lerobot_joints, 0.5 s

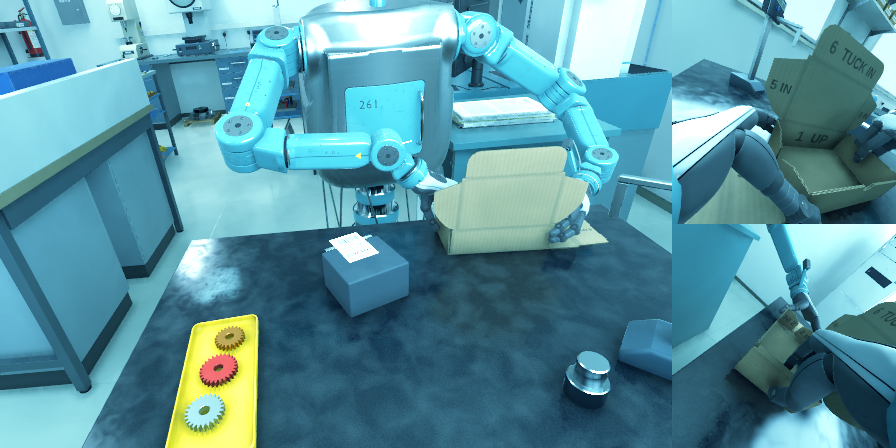R joints 73 24 -88 105 64 -44 -1, 411 60 42, 1 11 -99, 14 98 11, 11, tips 15 28 123, 15 62 124, 7 46 66. L joints 8 60 -24 95 142 -36 -25, 439 249 40, -9 -91 -41, -100 10 0, 96, tips 15 22 117, 21 -118 117, 4 -115 121. Torso joints 245. Base. Camera 1129 -250 477, -87 9 -48, 15 99 -8
{"right_j1.pos": 72.9, "right_j2.pos": 23.9, "right_j3.pos": -88.2, "right_j4.pos": 104.6, "right_j5.pos": 64.4, "right_j6.pos": -44.0, "right_j7.pos": -1.5, "right_grip.pos": 12, "right_thumb_x.pos": 14.8, "right_thumb_y.pos": 27.9, "right_thumb_z.pos": 123.3, "right_index_x.pos": 15.5, "right_index_y.pos": 61.8, "right_index_z.pos": 124.3, "right_middle_x.pos": 6.6, "right_middle_y.pos": 46.4, "right_middle_z.pos": 66.4, "left_j1.pos": 7.6, "left_j2.pos": 60.0, "left_j3.pos": -24.5, "left_j4.pos": 94.9, "left_j5.pos": 141.6, "left_j6.pos": -36.2, "left_j7.pos": -25.1, "left_grip.pos": 100, "left_thumb_x.pos": 15.2, "left_thumb_y.pos": 22.4, "left_thumb_z.pos": 117.5, "left_index_x.pos": 20.9, "left_index_y.pos": -117.9, "left_index_z.pos": 117.2, "left_middle_x.pos": 4.1, "left_middle_y.pos": -115.0, "left_middle_z.pos": 120.5, "t1.pos": 245.1, "forward.pos": 0.0, "left.pos": 0.0, "turn_left.pos": 0.0}

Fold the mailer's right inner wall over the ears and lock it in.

{"right_j1.pos": 79.3, "right_j2.pos": 20.6, "right_j3.pos": -86.8, "right_j4.pos": 105.9, "right_j5.pos": 68.1, "right_j6.pos": -54.4, "right_j7.pos": 3.1, "right_grip.pos": 9, "right_thumb_x.pos": 15.8, "right_thumb_y.pos": 29.1, "right_thumb_z.pos": 123.6, "right_index_x.pos": 15.8, "right_index_y.pos": 62.3, "right_index_z.pos": 124.9, "right_middle_x.pos": 5.7, "right_middle_y.pos": 43.7, "right_middle_z.pos": 74.3, "left_j1.pos": 7.7, "left_j2.pos": 59.9, "left_j3.pos": -24.5, "left_j4.pos": 94.7, "left_j5.pos": 141.5, "left_j6.pos": -36.2, "left_j7.pos": -25.1, "left_grip.pos": 100, "left_thumb_x.pos": 15.1, "left_thumb_y.pos": 19.0, "left_thumb_z.pos": 119.2, "left_index_x.pos": 20.8, "left_index_y.pos": -116.0, "left_index_z.pos": 118.1, "left_middle_x.pos": 4.5, "left_middle_y.pos": -112.3, "left_middle_z.pos": 121.1, "t1.pos": 245.5, "forward.pos": 0.0, "left.pos": 0.1, "turn_left.pos": 0.0}
